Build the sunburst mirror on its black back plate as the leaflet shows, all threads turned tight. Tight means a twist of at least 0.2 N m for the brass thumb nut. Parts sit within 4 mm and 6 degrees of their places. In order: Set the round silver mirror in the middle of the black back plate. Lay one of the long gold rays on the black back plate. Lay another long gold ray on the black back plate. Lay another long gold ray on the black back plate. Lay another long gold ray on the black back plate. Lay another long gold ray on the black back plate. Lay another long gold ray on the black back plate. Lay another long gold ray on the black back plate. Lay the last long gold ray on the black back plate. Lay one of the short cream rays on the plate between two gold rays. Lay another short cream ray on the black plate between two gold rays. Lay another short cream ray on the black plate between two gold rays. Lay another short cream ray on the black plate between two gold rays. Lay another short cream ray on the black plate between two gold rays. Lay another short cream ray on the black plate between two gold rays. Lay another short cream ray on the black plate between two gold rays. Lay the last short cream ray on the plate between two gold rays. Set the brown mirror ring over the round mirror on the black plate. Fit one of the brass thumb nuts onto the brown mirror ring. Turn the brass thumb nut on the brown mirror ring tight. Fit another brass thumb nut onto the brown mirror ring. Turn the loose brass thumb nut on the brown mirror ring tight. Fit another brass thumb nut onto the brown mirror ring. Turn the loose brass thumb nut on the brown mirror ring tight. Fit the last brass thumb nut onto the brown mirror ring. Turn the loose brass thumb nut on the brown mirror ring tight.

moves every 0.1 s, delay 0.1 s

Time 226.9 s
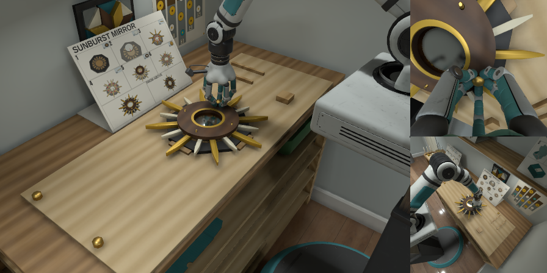C538 R513669513500600501578500563020t500482646i516495646m510514647r490515646l483494646e557523473

R502499499500551500500
R501499499499551500500
R501499499500551501500
R501499499500551500500
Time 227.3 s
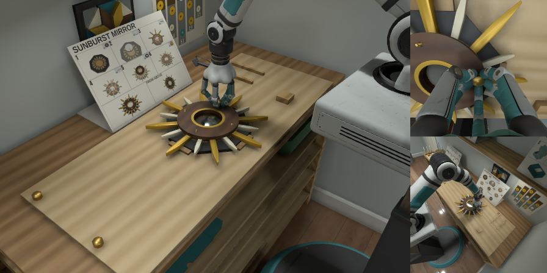C538 R513670513500600500599500490020t500482646i516495646m510514647r489515646l483494646e557523474

R501499499500536500500
R501499499500515500500
hold
hold
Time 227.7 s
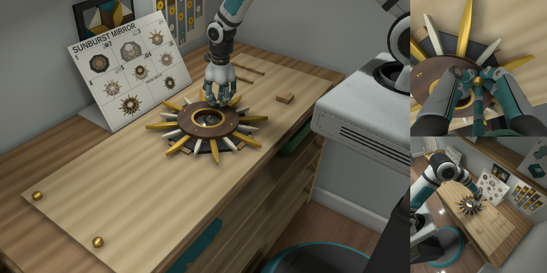C538 R514670513500600500586500450020t500482647i516495646m509514647r489514646l483494646e557523474

Rt500507496i492504495m494492495r504490495l509504495
R501499499500498500500t500502499i498501499m499498499r501497499l502501499
R501499499500497500500t500499500i501500500m500501500r499500500l499500500
R501499499500494500500m500501500r499501500
R501499499500487501500t500499500
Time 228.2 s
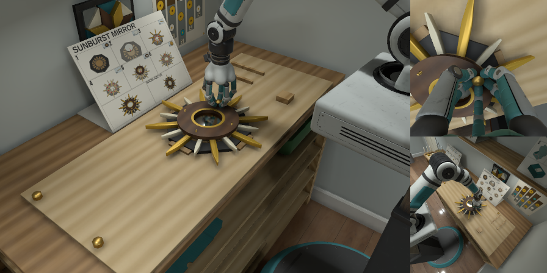C538 R514669513500600500588500452023t500480647i518494647m510515647r489515647l481493647e557523474

R501499500500479501500i500500499m500500499r499501500l499500500
R501499500500468500500t500497499i503499499m502502499r498503499l497499499
R501499500500459500500t500493499i508497499m507507499r496506500l493498500
R501499500500453500500t500494500i508497500m507508499r496506500
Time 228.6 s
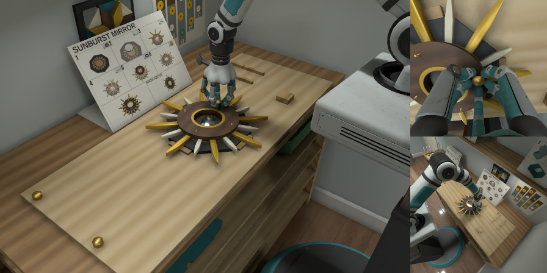C538 R513669512500600500600500490027t500477646i520494646m511517646r487517646l479493646e558523473

R501499500501450500500i505498500m504505500
R501499500500449500500
R501499500500450500500i500500501m500500501
R501499500500450500500
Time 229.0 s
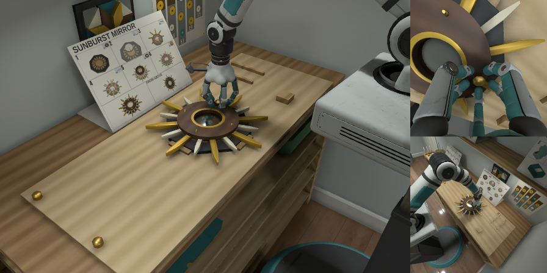C538 R513669512500600500579500561040t500473647i526491646m517523646r484522646l474491647e557523473

R501499500500449500500
R501499500500449500500
R502499500500449500500
R502499500500449500500m500499500
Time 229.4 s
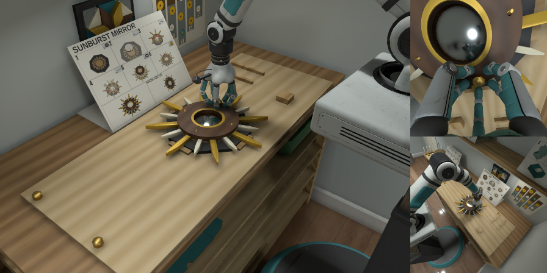C538 R513669512500600500514500599040t500472647i526492647m517523647r484522647l474491647e557523473

R501498500500450500500
R501499500500450500500
R501499500500449500500
R501499500500449500500
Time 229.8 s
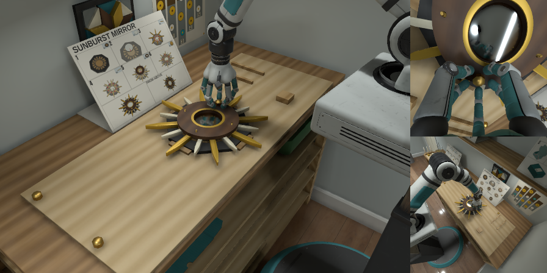C538 R513669512500600500441500581040t500472647i526492647m517522647r484522647l474491647e558523473

R501499500501449500500
R501499500501449500500
R501499500500449500500
R501499500500450500500
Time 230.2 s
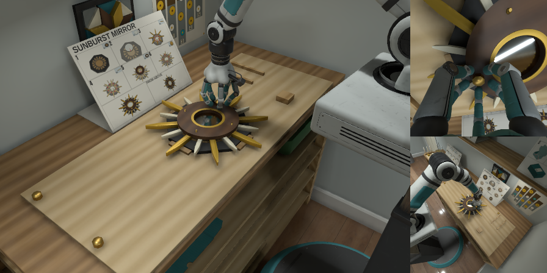C538 R513669512500600501401499515039t500472647i526492647m517522647r484522647l474491647e558523473

R502499500500450500500
R502499500500449500500
R501499500500449500500
R501499500501449500500
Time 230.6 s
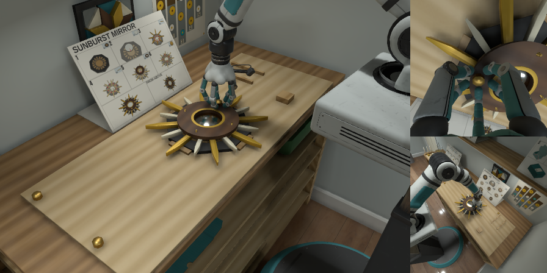C538 R513669513499600500419500442039t500472647i526492647m517522647r484522647l474491647e558523474

R501499500501449500500
R501499500500449500500
R501499500500450500500
R502499500500450500500
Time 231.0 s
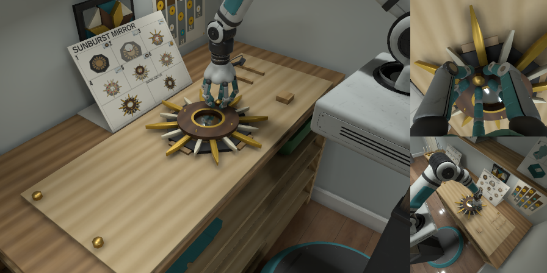C538 R513669513500600500483500402039t500472647i526492647m517522647r484522647l474491647e558523473

R502498500501449500500
R501498500501450500500
R501499499500465500500
R501500499500485500500
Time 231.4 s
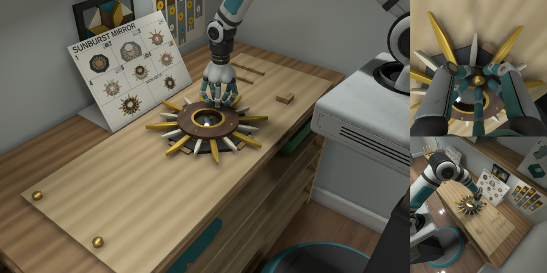C538 R513669513500600501548501412039t500472647i526492647m517522647r484522647l474491647e558523473

hold
hold
Rt500501500i498500500m499499500l501500500
R502499500500501500500t500504500i495502500m497497500r502497500l504501500
Rt500505500i494502500m497496500r503496500l505502500
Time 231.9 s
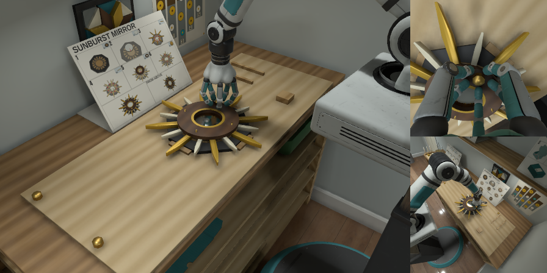C538 R513669512500600501559501419039t500473647i525492647m516522647r484522647l474491647e558523473

R501499500500501500500t500505500i494502499m497496500r503496500l505502500
R501499500500502500500t500505500i494502499m497495500r503496500l505502500
R501499500500504500500t500505500i494502500m497495500r503496500l505502500
R501499500500509500500t500505500i499500500m496495500r503496500l505502500
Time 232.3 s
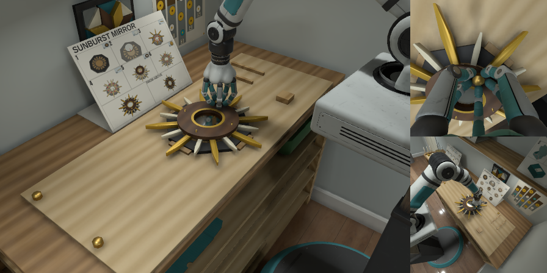C538 R513669512500600501557501418028t500479647i519494647m513517647r487518647l479493647e558523473

R501499500500517500500t500500499m496495500r503496500l501500500
R501500500500529501500t500502499i496501498m498498498r501499499l503500498
R501500500500540501500t500506497i490504496m494494495r504494496l509502496
R501500500499547500500t500511495i485506493m491489492r507490493l514504493
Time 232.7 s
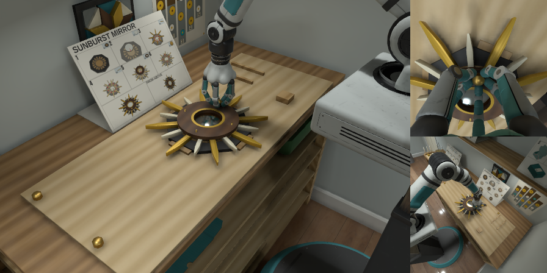C538 R513669512499600501525501403022t500480647i518494647m512515648r489515647l481494647e558523473

R501500500499550500500t500512494i483506491m489486491r509487492l517505491
R502499500500552500500
R502499500500552500500
R501499500500551500500m490487491
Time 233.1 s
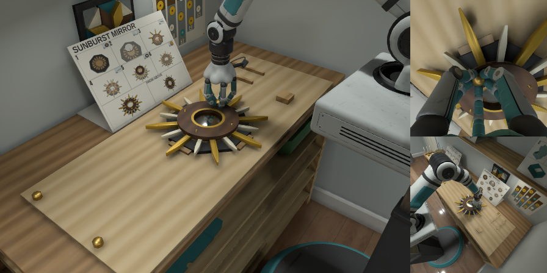C538 R513669513500600500451500413020t500482646i517495647m511514647r490515646l482495647e558523473

R501499500500551500500
R501499500500551501500
R501499500500551501500
R502499500500551500500
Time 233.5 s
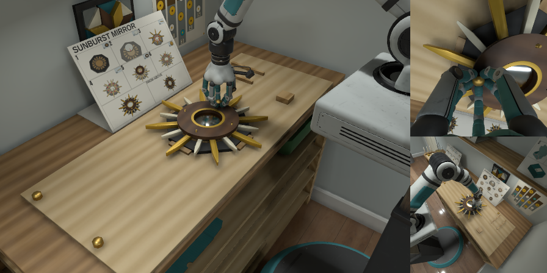C538 R513669512499600501404500472020t500482646i517495647m511514647r490515646l482495647e557523473

R502499500500552500500
R501499500499552500500
R502499500499551501500
R502499500500551501500
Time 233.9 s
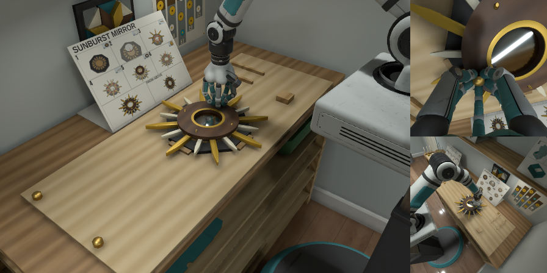C538 R513669512500600500412500548020t500482646i517495647m511514647r490515646l482495647e557523473

R502499500500551500500
R502499500500551500500
R502499500500551500500
R502499500500552501500i484504491m488487491r507487492l515505491
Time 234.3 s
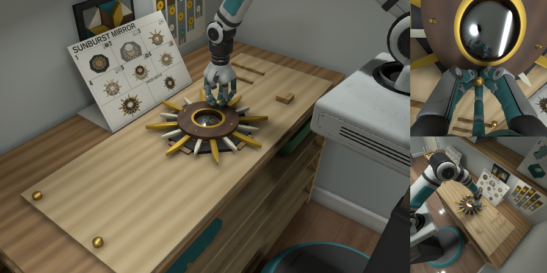C538 R513669513500600501472499596020t500482646i517495647m511514647r490515646l483495647e557523473

R502499500500552501500
R502499500499551500500
R502499500499551500500
R502499500500551501500
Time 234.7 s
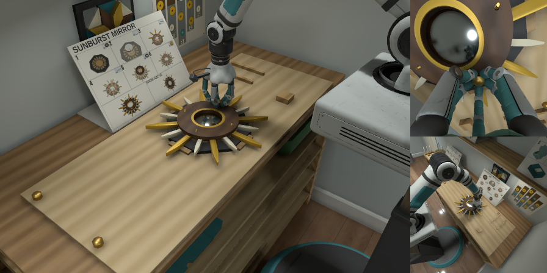C538 R513670513500600500548500588020t500482646i517495647m511514647r490514646l483495647e557523474

R502499500500551501500
R502499500500551500500
R502499499500552500500
R501499499500552500500
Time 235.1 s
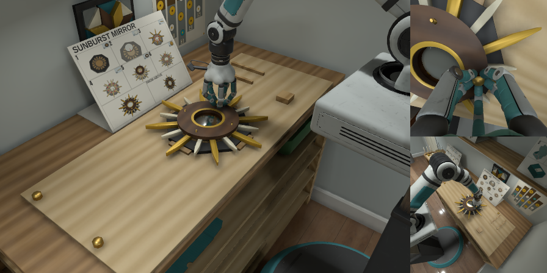C538 R513670513500600500596500529020t500482646i517495647m511514647r489514646l482494647e558523474

R502499500500551500500
R502499500500550500500
R501499500500536500500
R501499500500515500500r508488492l515507492
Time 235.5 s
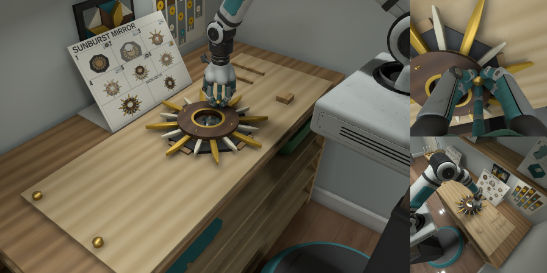C538 R513670513500600500593500462020t500482646i517495647m511514647r489514646l482494647e557523474

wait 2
Rt500507497i489502495m492492494r506492495l510504495
R501499499500499501500t500502499i497501499m498498499r501498499l503501499
R501499499500497501500t500499500i501500500m501500500r499500500l500499500
R502500500500495500500r499500500l499500500
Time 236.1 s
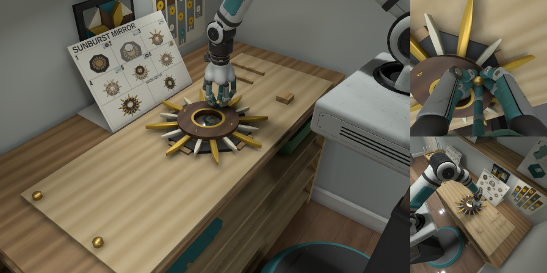C538 R513669513500600500587501451021t500482647i517494647m511514647r489515646l482494647e558523474

R501500500500488500500t500499499i500500499m500500499r500500499
R501499500500479500500i500499499m500501499r500501499l499500499
R501499500500468500500t500497500i503498500m502503500r498503500l496499500
R501499500500458500500t500492500i508496499m505507499r496507500l493498499
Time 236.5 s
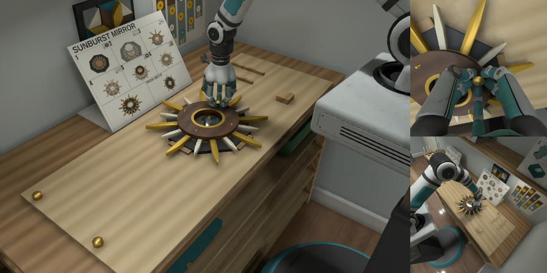C538 R513670513500600500595501468024t500480646i519495647m512516647r488515646l480494647e558523474

R501499500500453500500m505506500l494498500
R501499500500451500500t500496500i505499500m503504500
R501499500501449500500
R501499500501449500500m500501500
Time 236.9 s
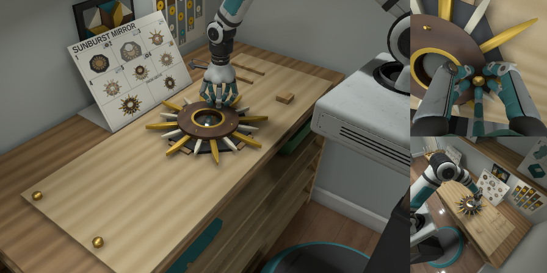C538 R513670512500600500594500535038t500472646i526491646m516521646r484522646l474492647e557523474

R502499500500449500500
R502499500500449500500
R501499500500450500500
R501499500500450500500
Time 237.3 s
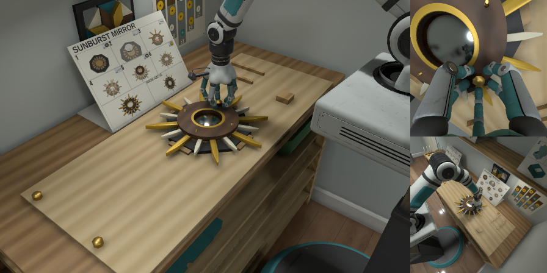C538 R513670513500600501541499591039t500472647i527492647m516522647r484522646l474492647e557523473

R501499500500449500500
R502499500500449500500
R501499500500449499500
R501499500500449499500
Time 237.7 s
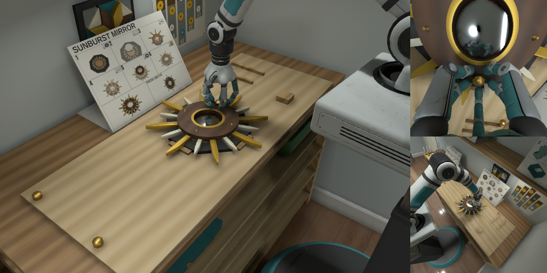C538 R513670513499600500466499594039t500472647i527492647m516522647r484522646l474492647e558523474

R501499500500450500500
R501498500500450500500
R501498500500449500500
R501499500500449500500
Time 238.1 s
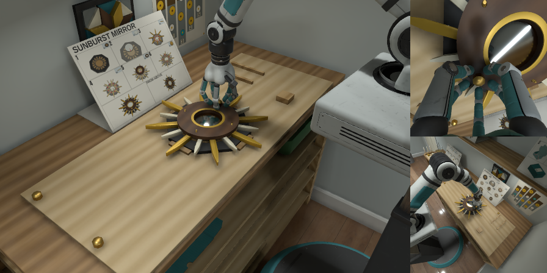C538 R513669513500600500410500544039t500472647i527492647m516522647r484522646l474492647e557523474

R501499500500449500500
R501499500500449500500
R501499500500450500500
R502499500500450500500
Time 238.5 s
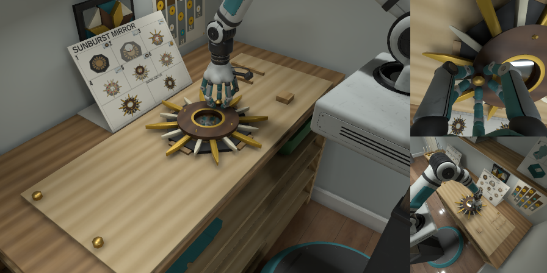C538 R513669513500600500405500467039t500472647i527492647m516522647r484522646l474492647e557523474

R502499500500449500500
R501499500501449501500
R501499500501449501500
R501499499500449500500
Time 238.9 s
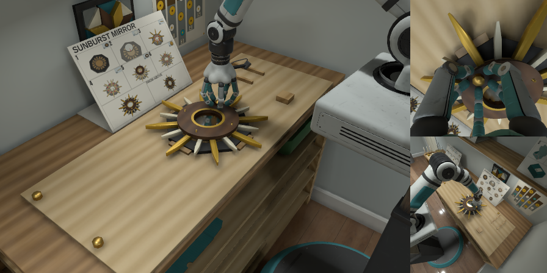C538 R513669513500600501455500411039t500472647i527492647m516522647r484522646l474492647e558523473

R501499499500450499500
R501499500500450500500
R502499500500450500500
R502499500500464500500
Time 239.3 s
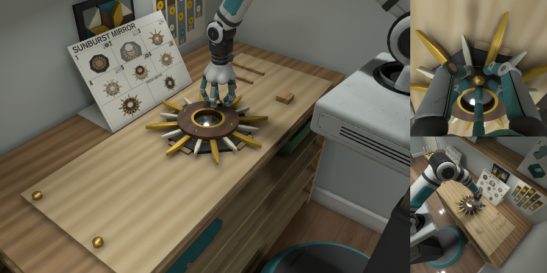C538 R513669512500600500521500402039t500472647i527492647m516522647r484522646l474492647e558523473

R501499500500485500500
hold
hold
Rt500502500i497501500m499498500r501499500l502501500
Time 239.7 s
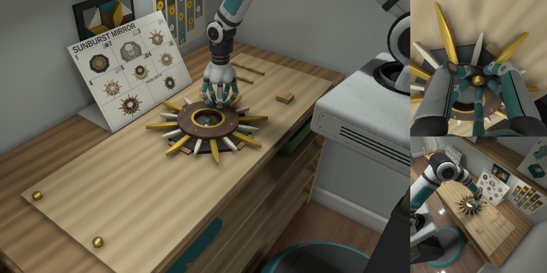C538 R513669512500600500559500419039t500472647i527492647m516522647r484522646l474492647e557523473

Rt500505500i495501500m497496500r502497500l505502500
R501499500500501500500t500505500i495501500
R501499500500502500500t500505500i495502500m497496500r502497500l505501500
R501499500500502501500t500505500i495502500m497496500r502497500l505501500
R502499500500503501500t500505500i495502500m497496500r502497500l505502500
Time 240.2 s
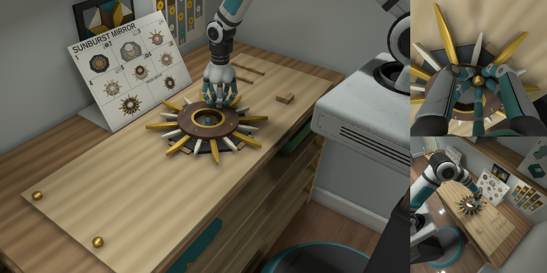C538 R513669512500600500558500418030t500478647i522493647m514518647r486520646l479493647e557523473

R502499500500509500500t500505500i494502500m497496500r502496501l505502500
R502500500500517500500t500500499i499500500m497495500r502496501l501500500
R501500499500529500500t500499499i499500499m500500499r503496500l501500499
R501500499500541500500t500504499i494502498m497497498r502497498l506501498
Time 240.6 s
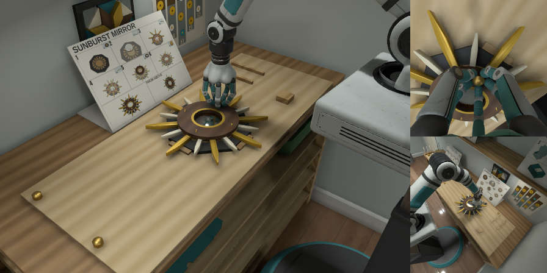C538 R513669513499600500545501411023t500481647i518494648m511515648r488516648l481494648e558523473

R501500500500547500500t500509497i488505494m494493495r505493495l512503494
R501500500500550500500t500513494i483507491m490488492r507489492l517504491
R501500500500551500500t500513493i482507489m490487491r509487491l518504490
R501499500500551501500t500512494i483506490
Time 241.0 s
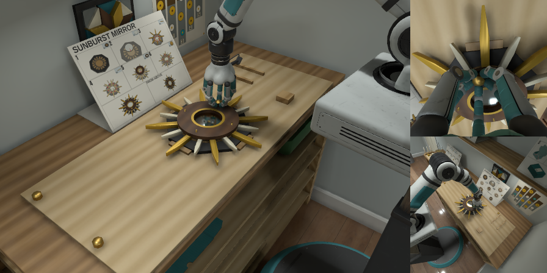C538 R513670513500600501479501402020t500482647i517494647m511514647r489515647l482495647e557523473

R501499500500551501500
R501499500500552501500t500511494
R501499500499552501500
R501499500499551501500
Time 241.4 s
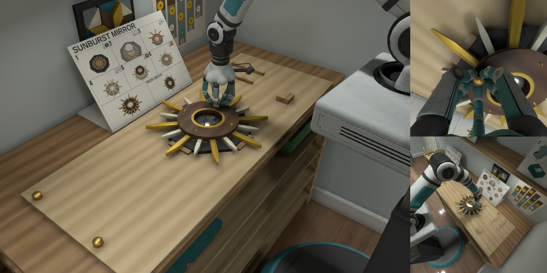C538 R513670512500600501416500446020t500483647i517494647m510514647r489515646l482495647e557523473

R501499500500551500500
R501499500500551500500
R501499500500552501500
R501499500500552501500m491487492r508487492l518502491
